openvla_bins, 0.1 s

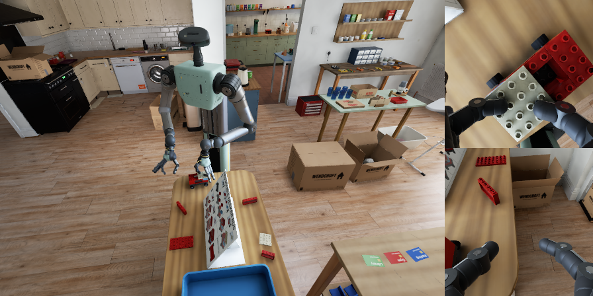R -363 166 1382, 6 95 -31, -100 4 -6, 47, tips 0 -33 144, 23 102 129, 0 31 146, -23 102 129. L -141 189 1408, -14 90 41, -84 -33 43, 26, tips 0 24 129, 23 -85 142, 0 -19 129, -23 -86 142. Base. Camera 1883, -3 -79 -61

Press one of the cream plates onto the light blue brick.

128 128 128 128 128 128 95 128 128 128 128 128 128 128 128 128 128 128 128 128 128 128 128 128 128 22 128 128 128 128 128 128 128 128 128 128 128 128 128 128 128
